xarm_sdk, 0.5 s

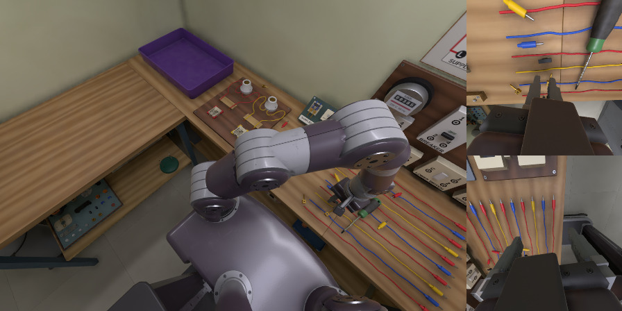R 347 -429 172, 1 0 -100, -99 -13 -1, 94. L 376 -83 42, 0 0 -100, -24 -97 0, 18. Base. Camera -12 44 730, 34 34 -88, 71 -70 0
right.set_servo_cartesian([347.4, -429.3, 171.7, -179.4, -0.3, -82.6])
right.set_gripper_position(850)
left.set_servo_cartesian([376.3, -82.6, 42.5, -179.9, 0.2, -13.9])
left.set_gripper_position(163)
base.move(0.0, 0.0, 0.0)

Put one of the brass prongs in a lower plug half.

right.set_servo_cartesian([347.4, -429.0, 171.8, -179.5, -0.2, -82.6])
left.set_servo_cartesian([376.5, -93.8, 26.3, -180.2, -0.2, -14.3])
